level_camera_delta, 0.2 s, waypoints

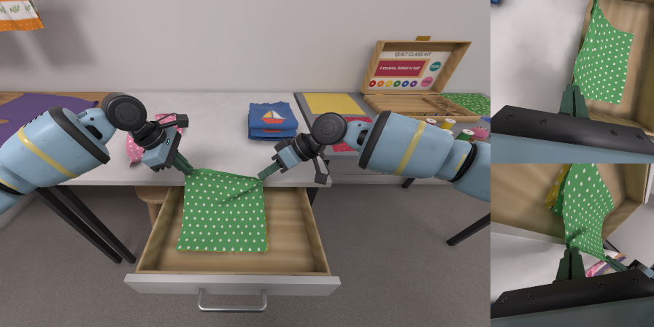R 52 377 373, -67 74 6, -51 -40 -76, 2. L -161 364 379, 41 91 12, -1 14 -99, 2. Base. Head 0 42. Camera 1201, 0 67 74, 100 0 0

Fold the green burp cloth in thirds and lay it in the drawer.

R500510490500500500499 L500515485501500500498 B500500500
